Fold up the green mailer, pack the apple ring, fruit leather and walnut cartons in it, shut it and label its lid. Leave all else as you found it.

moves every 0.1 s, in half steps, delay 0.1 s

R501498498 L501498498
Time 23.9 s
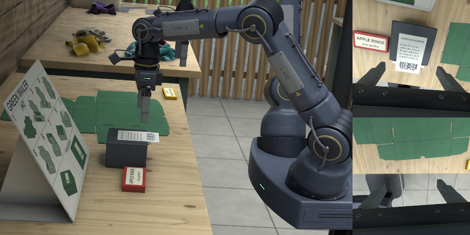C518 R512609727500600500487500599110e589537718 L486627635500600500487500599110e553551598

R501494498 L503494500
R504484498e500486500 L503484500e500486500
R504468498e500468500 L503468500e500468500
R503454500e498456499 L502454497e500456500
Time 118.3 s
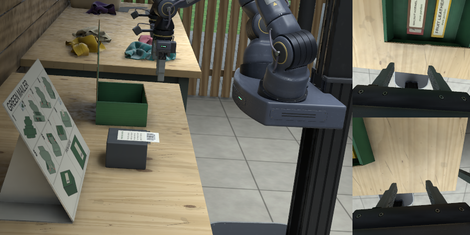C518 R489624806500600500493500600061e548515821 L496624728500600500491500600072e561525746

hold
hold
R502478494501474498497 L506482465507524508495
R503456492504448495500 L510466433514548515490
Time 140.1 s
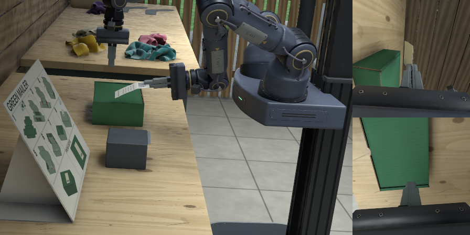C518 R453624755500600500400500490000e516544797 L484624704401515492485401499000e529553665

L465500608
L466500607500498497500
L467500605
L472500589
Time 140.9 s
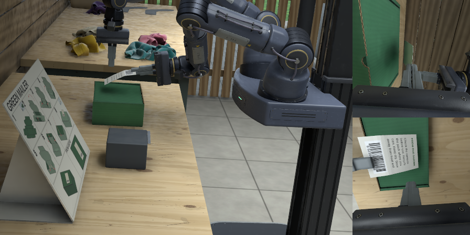C518 R453624755500600500400500490000e516544797 L471624743402517490483401499000e518562692

hold
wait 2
L501498498
hold
L501498498
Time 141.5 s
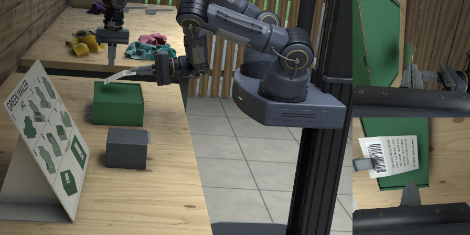C518 R453624755500600500400500490000e516544797 L471625743402517490483401499000e518562692

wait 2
L501534506501500496500
R504500495 L498566509500500493500
R505510474 L500564507
R507520448 L502536501501500498500
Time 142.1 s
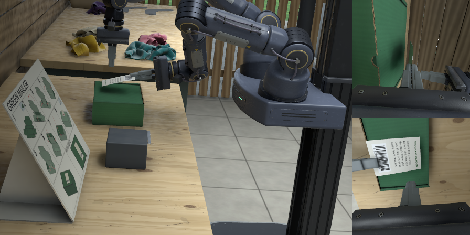C518 R453624755500600500400500490000e516544797 L471632744403520490480402498000e517567694

R509526434 L503520500
R509528437 L503512500
R507542460
R504554485
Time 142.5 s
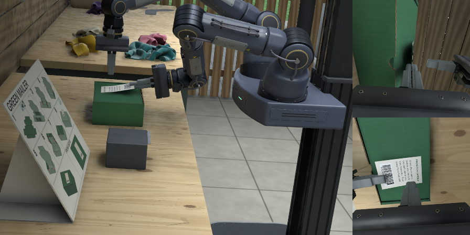C518 R454629743500600500400500490000e514549789 L471638744403521490479402498000e516571695

R502552501
R502544501
R503530500
R502520501 L501500498500500500510
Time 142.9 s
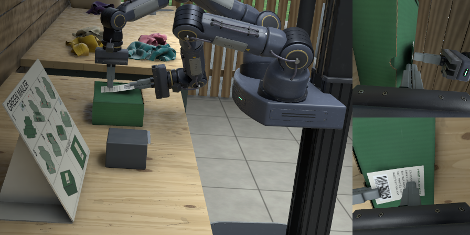C518 R454639741500600500400500490000e512554787 L471638745403521490479402498000e516571695

R502510501
hold
hold
hold
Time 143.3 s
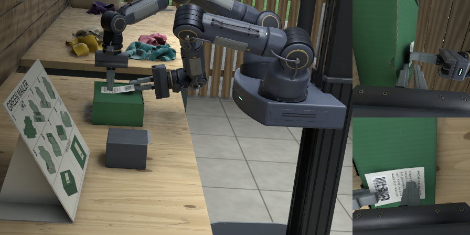C518 R454642741500600500400500490000e512555787 L471638744403521491479402498010e516571695

hold
L507498500
L514496501
L525496503
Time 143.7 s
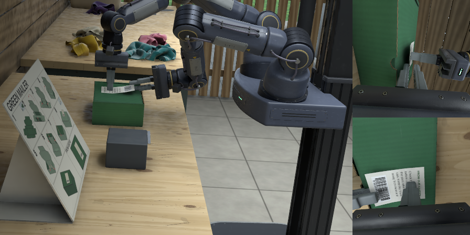C518 R454642741500600500400500490000e512555787 L471638744403521490479402498010e516571695

L533496502500500500503
L555488493
R503506502 L569478477500500497513
R504494501 L557470447500500493500
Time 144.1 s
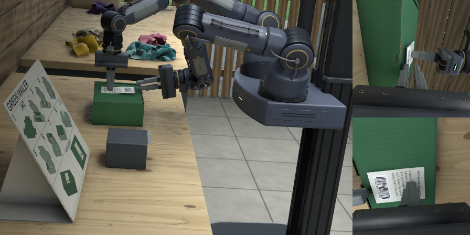C518 R454642741500600500400500490000e512555787 L478637744403521491479402498010e516571696

R510482503 L532468419501500488523
R539474504 L519468404501500488500
R565476506 L518470402501498488511
R571494508e517456530 L519470404501498488500
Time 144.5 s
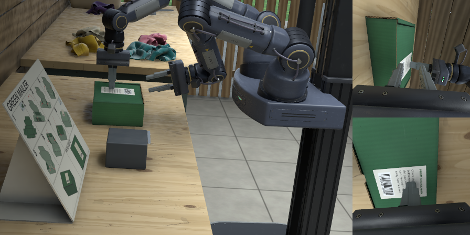C518 R457639742500600500400500490000e513551788 L486631729404528491472404498034e520561682

R558510509 L516472408501500488505
R534520505 L512478424502500491500
R513518502 L509484444500500493500
R506516502 L506490472
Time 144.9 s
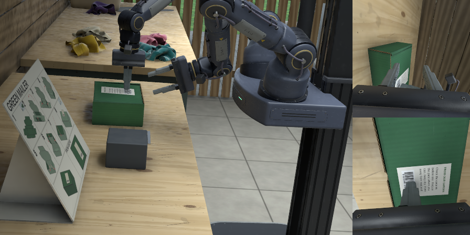C518 R469640743500600500400500490000e516544793 L489625711407535491465407497050e533547664

R503512502
R502508501 L502498501
hold
hold
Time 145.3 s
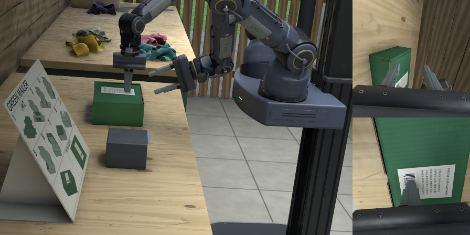C518 R469642743500600500400500490000e516544792 L490624707408537491463407497050e537544661

hold
hold
L500500503
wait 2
L500498500
hold
R503500502500500500527
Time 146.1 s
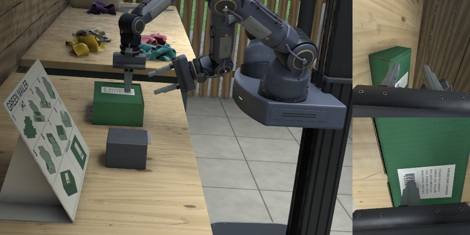C518 R469642743500600500400500490000e516544792 L490624707408537491463407497050e537544661

R504462508 L502498501
R507420520500500500539
R519410549
R530432580500500500531
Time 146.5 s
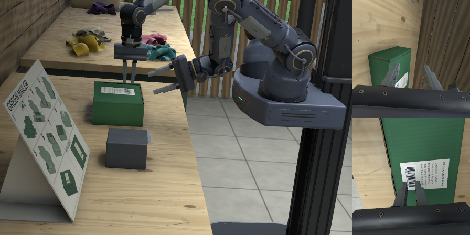C518 R470632745499600500400499490023e518540795 L489624707408537491463407497050e537544661

R533452599
R534460602498500499511
R536462606
R535464601501500498504
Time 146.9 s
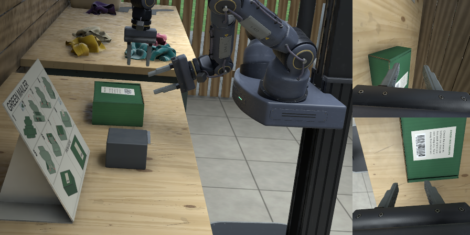C518 R476623763499600499400499490056e528528810 L489624707408537491463407497050e537544661

R530470584
R522478561
R512488531
hold
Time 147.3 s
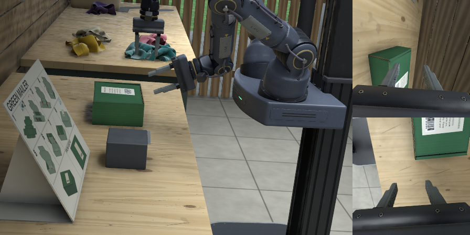C518 R482617781500600500400500490060e539521821 L489624707408537491463407497050e537544661

R502500501
hold
hold
hold
